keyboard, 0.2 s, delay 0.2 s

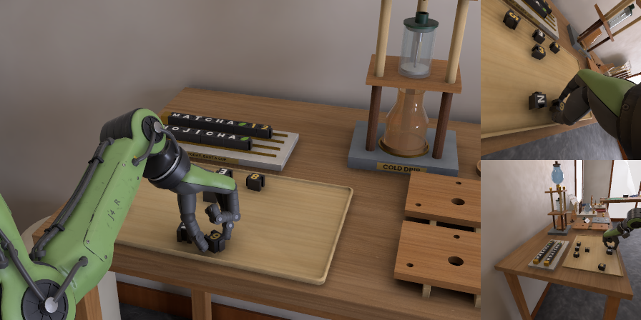R -41 573 782, 17 96 -21, 76 0 65, 17, tips 15 23 125, 15 68 126, 6 44 71, -10 40 63. Base. Camera 596, 0 49 87, 100 0 0

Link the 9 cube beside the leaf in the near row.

> a3 w2 k1 q3 l1 middle 0 0 2
